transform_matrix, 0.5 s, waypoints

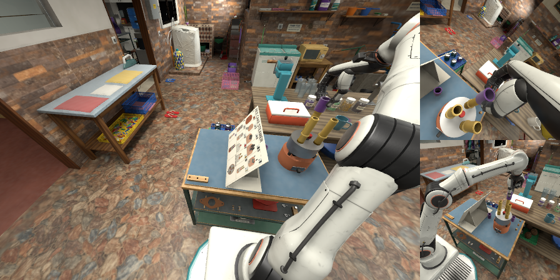R 667 -284 410, -1 -2 -100, 99 16 -1, 35, tips 21 37 177, 34 93 178, 9 93 178, -15 61 80, -31 60 72. Base. Camera 22 165 730, 70 9 -71, 13 -99 0
matrix: -0.164 0.986 -0.006 0.667 0.986 0.164 -0.021 -0.284 -0.020 -0.009 -1.000 0.410; gripper: 0.035; thumb: 0.021 0.037 0.177; index: 0.034 0.093 0.178; middle: 0.009 0.093 0.178; ring: -0.015 0.061 0.080; little: -0.031 0.060 0.072
base: 0.000 0.000 0.000

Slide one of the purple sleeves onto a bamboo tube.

matrix: -0.163 0.987 -0.007 0.665 0.986 0.163 -0.026 -0.283 -0.024 -0.011 -1.000 0.368; gripper: 0.020; thumb: 0.022 0.053 0.173; index: 0.033 0.086 0.176; middle: 0.009 0.084 0.175; ring: -0.015 0.060 0.080; little: -0.031 0.059 0.072
